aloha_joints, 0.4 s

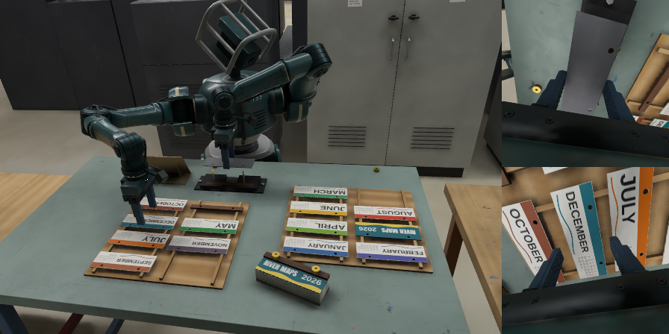R joints 114 54 -106 88 -77 93 -39, 498 -326 52, 1 0 -100, 94 -33 1, 70. L joints 132 2 -105 99 -49 73 -24, 327 -71 87, 0 -1 -100, 94 -33 1, 55. Torso joints 247. Base. Camera 1411 -114 696, -86 9 -51, 14 99 -7
[2.300, 0.037, -1.839, 1.725, -0.858, 1.281, -0.427, 0.50, 1.981, 0.947, -1.849, 1.533, -1.338, 1.629, -0.676, 0.64, 0.247, 0.000, 0.000, 0.000]

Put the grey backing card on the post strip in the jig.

[2.283, 0.029, -1.849, 1.697, -0.870, 1.285, -0.447, 0.45, 1.981, 0.947, -1.849, 1.533, -1.338, 1.629, -0.676, 0.64, 0.247, 0.000, 0.000, 0.000]
